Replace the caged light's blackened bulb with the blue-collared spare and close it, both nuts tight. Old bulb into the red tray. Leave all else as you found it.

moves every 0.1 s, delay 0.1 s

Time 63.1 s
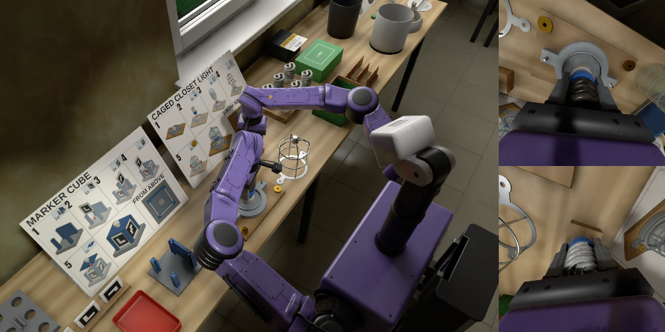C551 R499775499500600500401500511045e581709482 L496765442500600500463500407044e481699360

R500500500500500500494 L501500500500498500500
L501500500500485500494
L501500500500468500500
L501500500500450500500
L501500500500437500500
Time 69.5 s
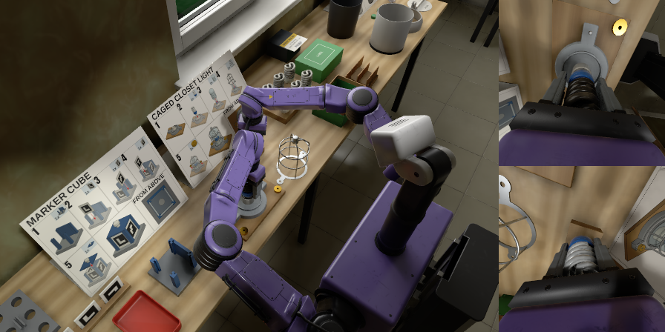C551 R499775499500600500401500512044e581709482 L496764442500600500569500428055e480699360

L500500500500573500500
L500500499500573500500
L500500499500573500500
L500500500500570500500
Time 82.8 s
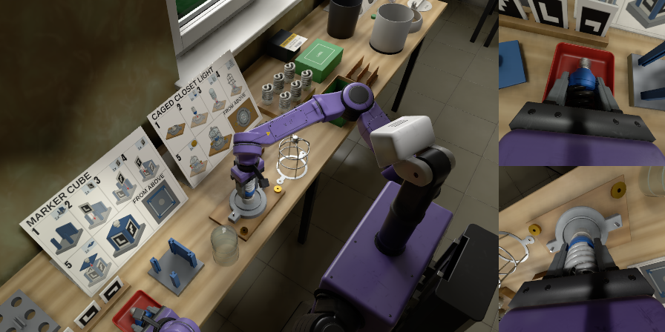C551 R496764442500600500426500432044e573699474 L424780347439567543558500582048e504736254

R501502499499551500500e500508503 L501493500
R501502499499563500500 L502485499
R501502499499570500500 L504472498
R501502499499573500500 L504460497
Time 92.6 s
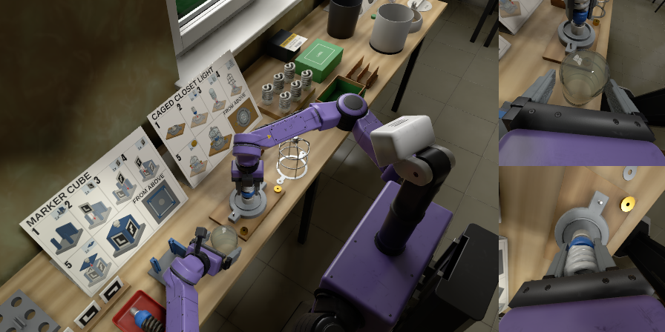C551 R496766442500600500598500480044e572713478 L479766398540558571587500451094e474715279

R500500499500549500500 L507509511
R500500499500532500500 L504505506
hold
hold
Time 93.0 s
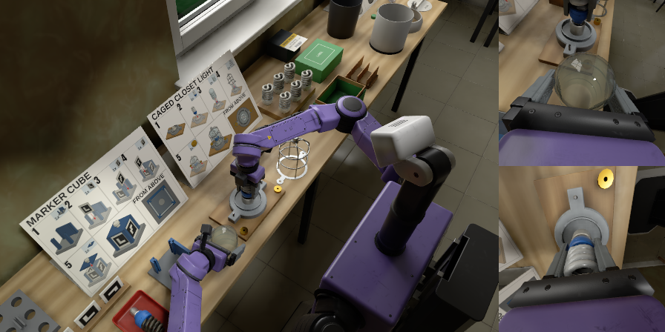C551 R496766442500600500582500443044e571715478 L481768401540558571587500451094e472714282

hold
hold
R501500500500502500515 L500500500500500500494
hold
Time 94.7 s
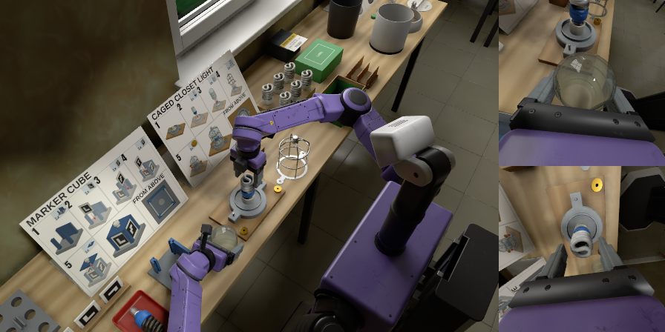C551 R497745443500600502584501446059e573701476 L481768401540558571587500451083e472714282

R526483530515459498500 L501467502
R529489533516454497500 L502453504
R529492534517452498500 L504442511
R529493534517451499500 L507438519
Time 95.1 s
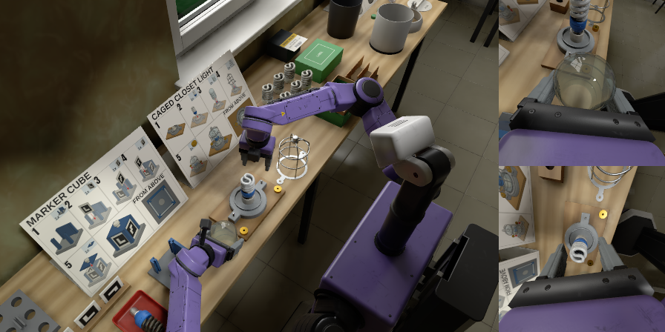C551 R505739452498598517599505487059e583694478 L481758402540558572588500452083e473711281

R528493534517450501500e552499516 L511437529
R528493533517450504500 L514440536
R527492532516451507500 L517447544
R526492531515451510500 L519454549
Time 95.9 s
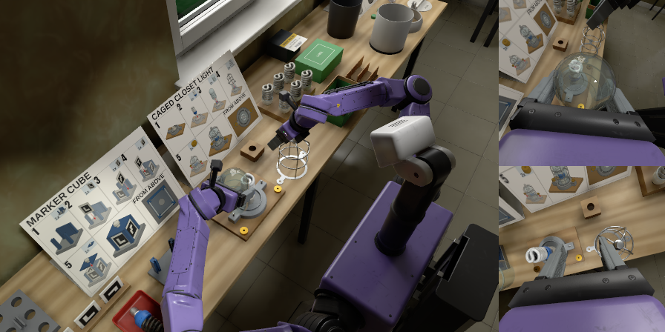C551 R522734473452585524550504586062e626706485 L492727430540558571587500451083e470692307

R527492524506451516500 L520504554
R527491523503451517504 L515520541e500499542
R528491522500450518500 L508537524e497508528
R528490521499451518500 L503551511
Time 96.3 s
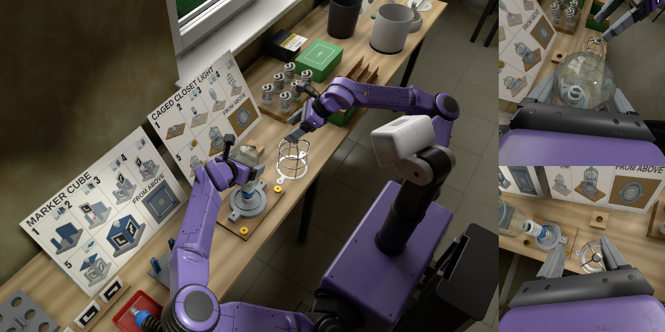C551 R531732480433574496498504600066e647719479 L498731445540558571587500451083e470690323

R527493519498454518500 L499559503
R523498516497458516503 L499561500
R516506510497466513500 L499551499
R509512505498474510500 L500539499
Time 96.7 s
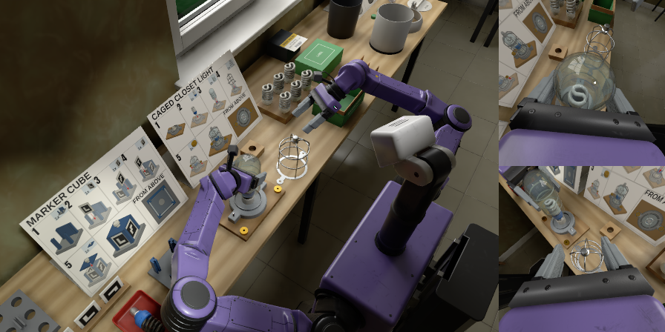C551 R538731485431563465457503590069e651722476 L498747446540557572587500451083e467698326

R503516500499483506500 L500523499
R499515497
R498511497
L500500499
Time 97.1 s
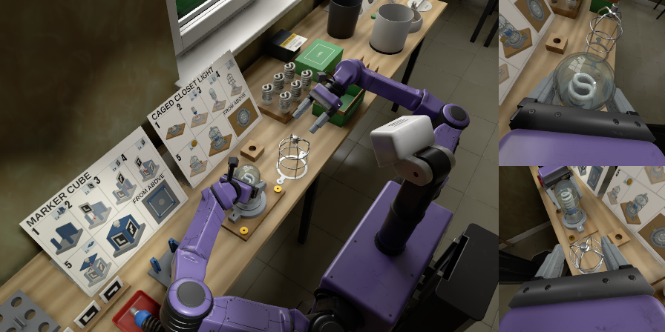C551 R539735486434557451441500580069e649722477 L498755446540557571587500451083e466701327

hold
hold
hold
R499503499500500500494 L500500500
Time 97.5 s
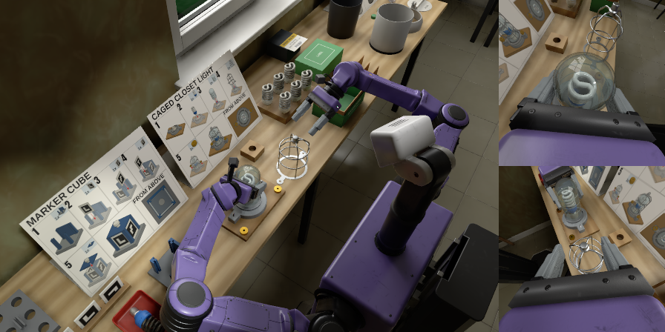C551 R539736485435557451440500580069e649722477 L498755446540558571587500451083e466701327

R496507497 L500501500
R493513495500500500494 L500504500
R489518493 L500506500
R487519491500500501494 L500509500
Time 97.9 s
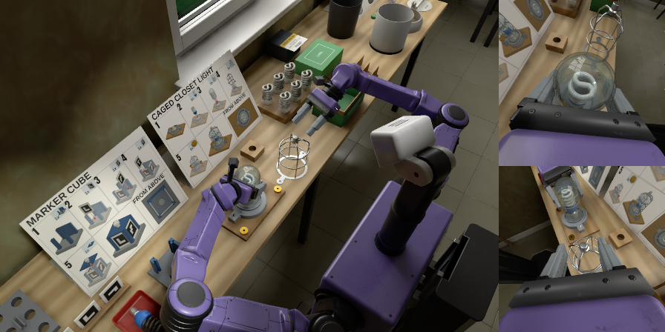C551 R538739484435558451440500580057e649722477 L498756446540558571587500451083e466701327

R487518490 L500509499
R489514492500500500494 L500508499
R492509494 L500506499
R496505496500500500494
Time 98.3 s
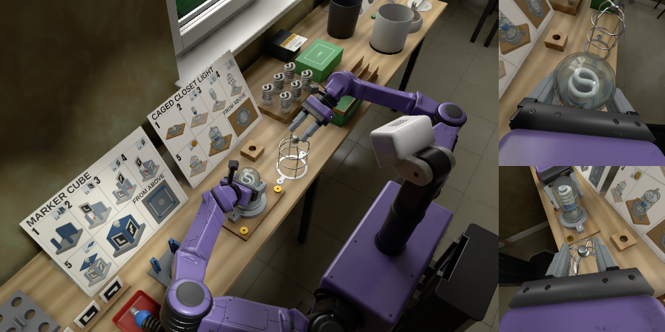C551 R534744482434557451440500580045e647722478 L498759446540557571587500451083e465703327

R498502498
R500501499500500500497
R500500500500500500494
R500500500500500500494
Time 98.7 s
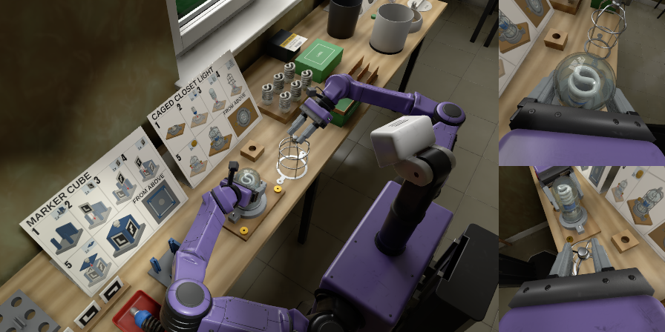C551 R533745481434557451440500580033e647722478 L498759446540557572587500451083e465703327

R500500500500500500494
R500500500500500500494
R500500500500500500494
R500499500500500500494
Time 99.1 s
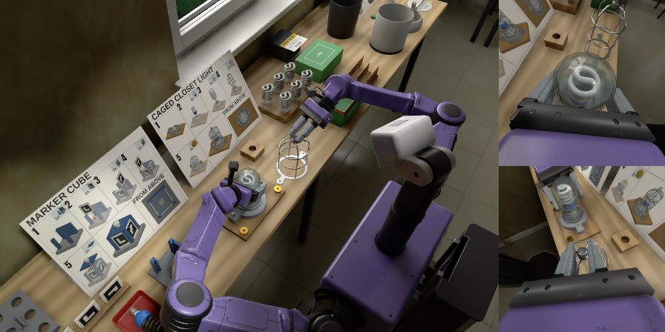C551 R533745481434557451440500580021e647722478 L498759446540557572587500451083e465703327

R500499500500500500494
R500500500500500500494
hold
hold
R500500500500500500494
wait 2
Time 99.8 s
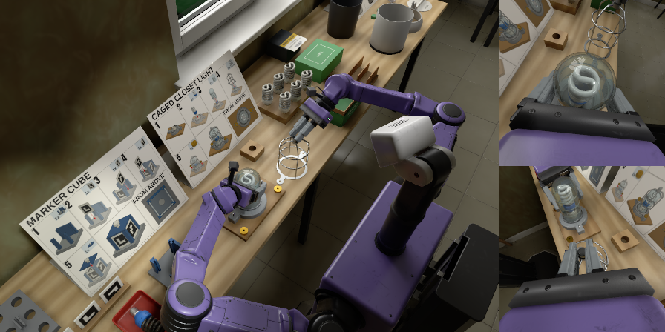C551 R533745481434557451440500580017e647722478 L498759446540557572587500451083e465703327

R500500500500500500490 L500501500500500500511
hold
hold
hold
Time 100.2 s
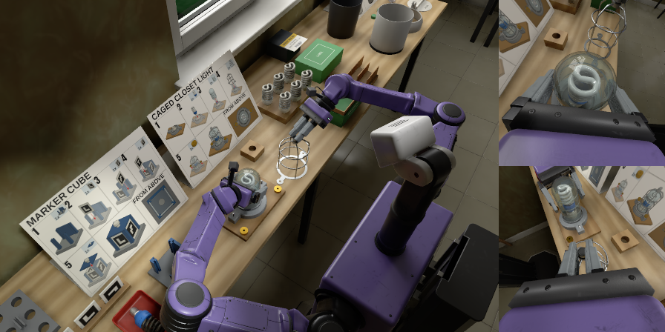C551 R533745481434557451440500580017e647722478 L498760446540557571587500451094e465703327

R500496500 L499497498
R500489500 L496493493
R499475499 L492486485e500494482
R499459498 L486477475e501491470
R496446494 L483475465500501500494e501493460
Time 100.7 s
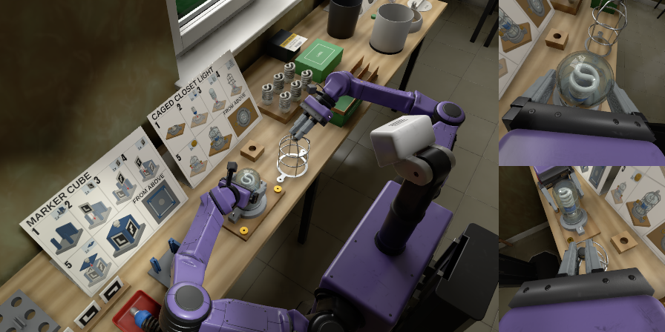C551 R533737481435557451440500580017e646721479 L495755441540557572587500451091e465702323

R492438490 L481480457e502498453
R486434484 L483493451500503499487e501509449
R482433480 L484509446501504499500e502519447
R478434476 L486522443501505498487
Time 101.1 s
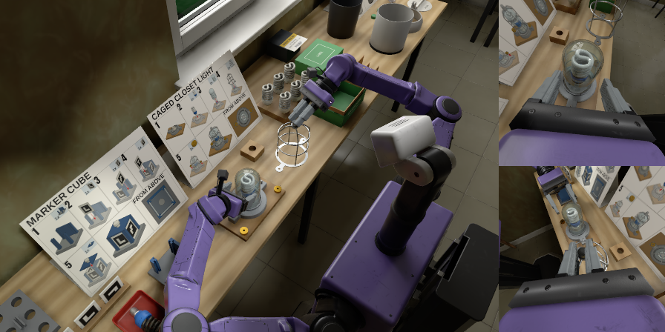C551 R529720478435557451440501580017e641716481 L490752429541557571586500450075e466703307

R476437473 L487531442502506499500
R472444469 L490534446501506499490
R468453465e466476506 L494534455501505499500
R463465460 L499533468501504499492
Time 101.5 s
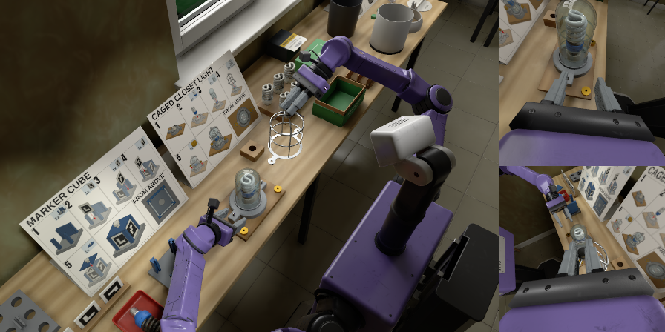C551 R521701469435558451440500580017e631707484 L486762412546555570584501445052e468712292

R457476455 L504531483500503499500
R453485450 L508526496500503499500
R451491447 L509519504
R453498449 L507512506
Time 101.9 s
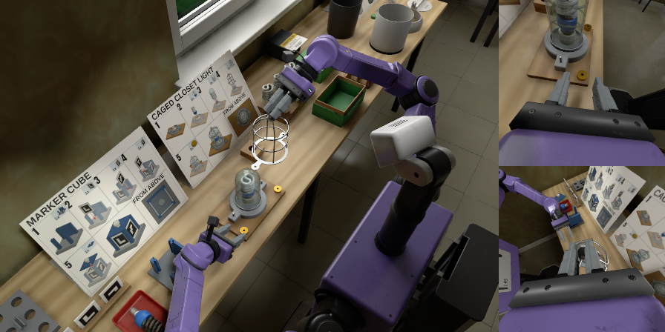C551 R505695452435558451440500580017e618700485 L488771408549554568582500442044e468716290

R458507455
R468520465 L502503502500500500497
R480536478 L501501501500500500497
R490549489
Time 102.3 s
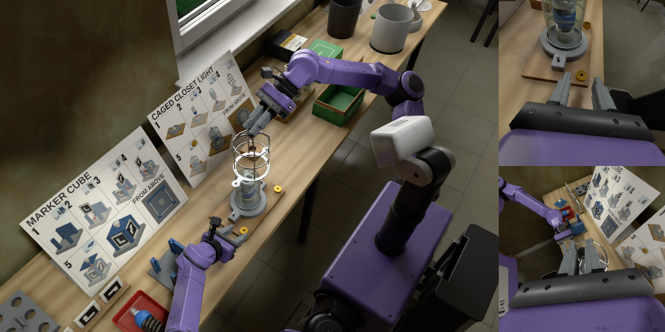C551 R494701441435557451440500580017e608697484 L489772409549554568581500442041e467717292

R497558497
R500561500
R500561500
R500555500
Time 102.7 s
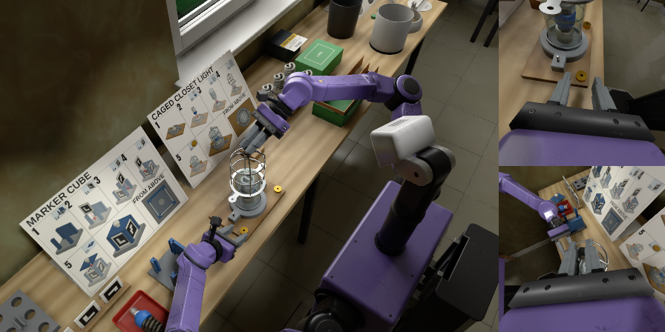C551 R494718441434557451440500580017e610703486 L489772409549554568581500442041e467717292

R501544500
R501530500
R501517500
hold
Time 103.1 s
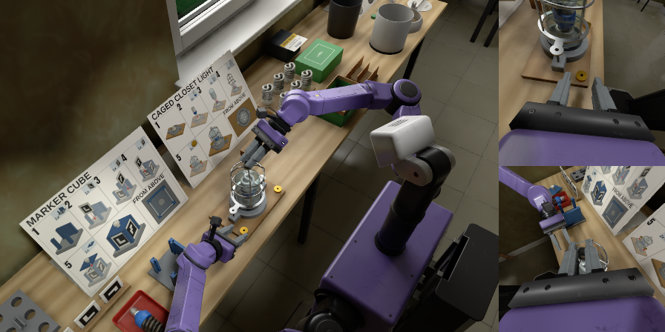C551 R494729441434557451440500580017e611707487 L489772409549554568581500442041e467717292

hold
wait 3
R500500500
R500503500
R500506501
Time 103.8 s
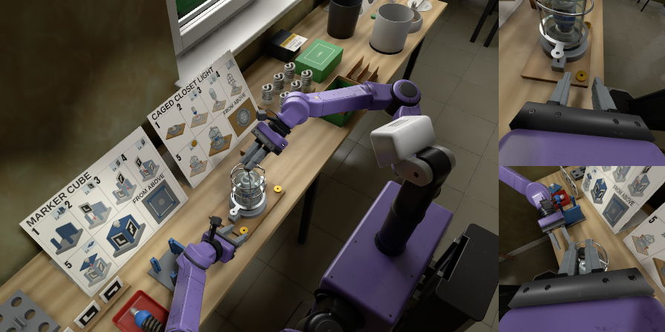C551 R494730441434557451440500580017e611708487 L489772409549554568581500442041e467717292

R501508501
R501509500
R500510500
R500510500
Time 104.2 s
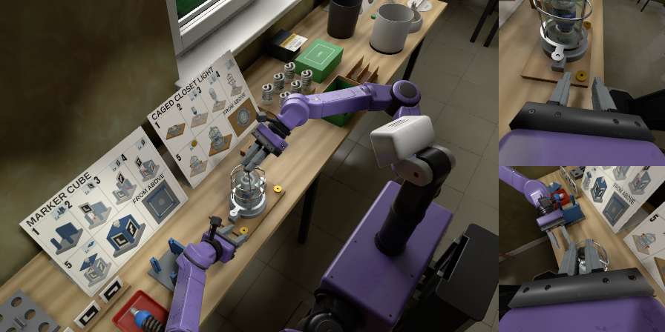C551 R494733441434557451440500580017e611709488 L489772409549554568581500442041e467717292

R500508500
R500506500
hold
hold
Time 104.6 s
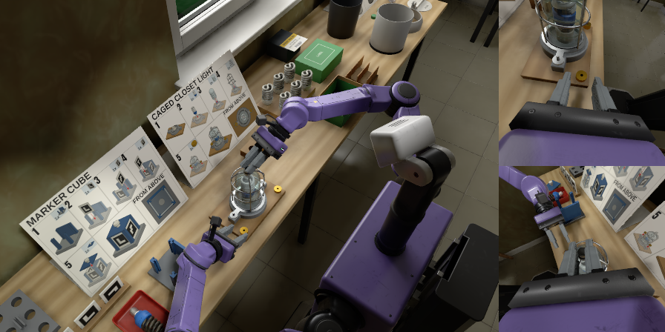C551 R494736441434557451440500580017e611709488 L489772409549554568581500442041e467717292

hold
hold
R501500500500500500525
hold
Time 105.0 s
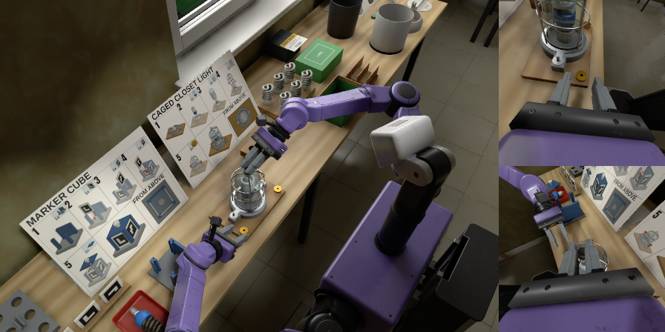C551 R494736441434557451440500580034e611709488 L489772409549554568581500442041e467717292

hold
hold
R502498501
R505494504
R513490509500498501500
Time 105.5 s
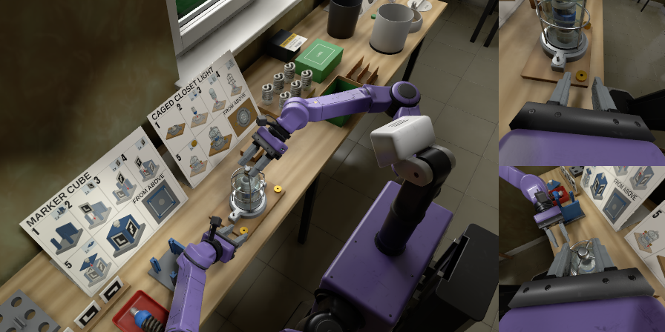C551 R494735441434557451440500580042e612709488 L489772409549554568581500442041e467717292

R524488516500496501500
R534494523499491501500
R542505528499486501500
R546519530499482501500
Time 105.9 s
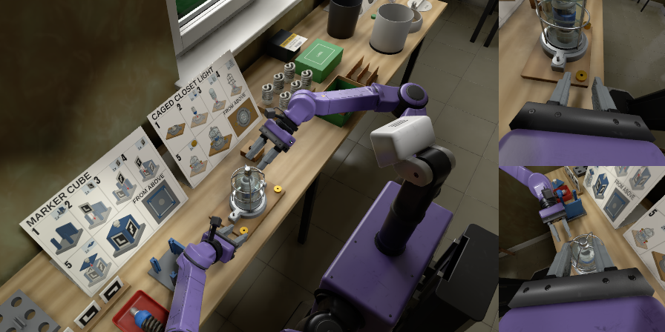C551 R503733447438556446434500575042e620712487 L489772409549554568581500442041e467717292

R546531530499480501500
R543540528499482501500
R538548526499486500500
R533555522499490500500
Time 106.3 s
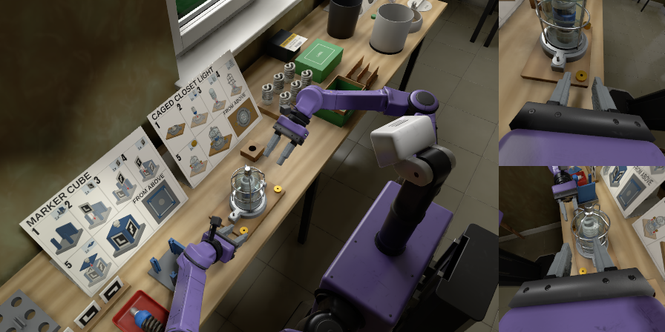C551 R517744456448555435421499562042e629718486 L489772409549554568581500442041e467717292

R528561519
R521561513
R513558506
R506548499
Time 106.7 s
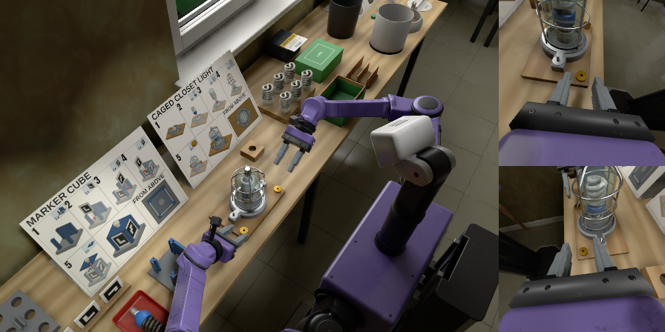C551 R524763461451554432418500558042e633722485 L489772409549554568581500442041e467717292

R500535495
R498522495
R498511496
hold
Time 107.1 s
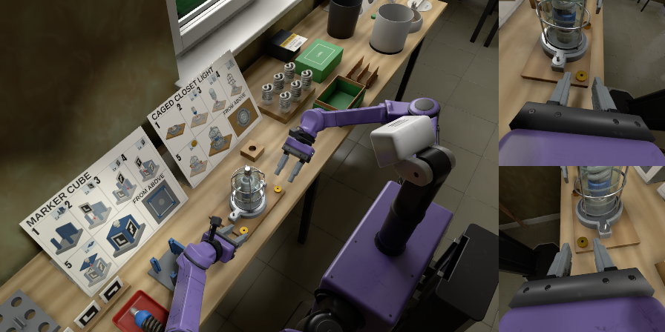C551 R524772460452555432418500558042e632724485 L489772409549554568581500442041e467717292

hold
hold
R498502497 L502502502
R496504495 L504504505
R493509490 L507508510
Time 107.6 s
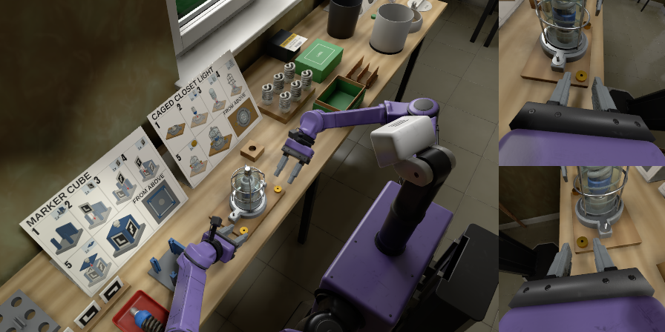C551 R524773459452555432418500558042e632724485 L489773410549554568581500442041e467717292

R491512486500500500495 L509511514500499501496
R490513484 L510512515
R490512485 L510512514
R492509489 L508509510
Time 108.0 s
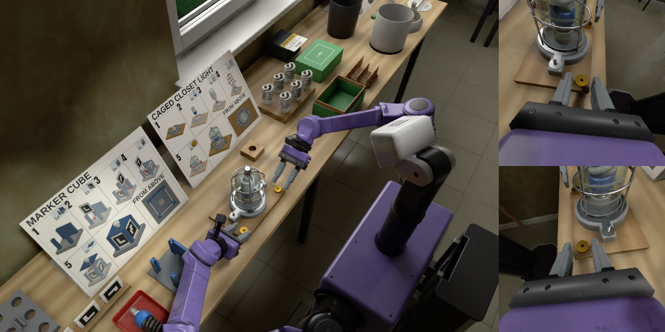C551 R521776454452555432418500558037e628724486 L492776414548555568582500442037e465717298

R495506492 L506506507
R497503495 L503503504
L502501502500500500497
L500500501500500500497
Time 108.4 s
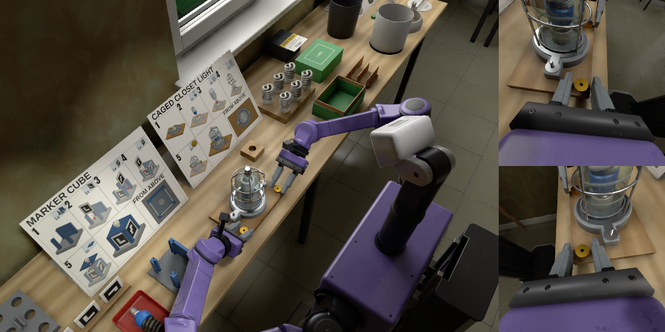C551 R519778452452555432418500558037e627725487 L494778416548555569582500443034e465718300

R500500500500500500463 L500500500500500500466
hold
hold
R500500500
hold
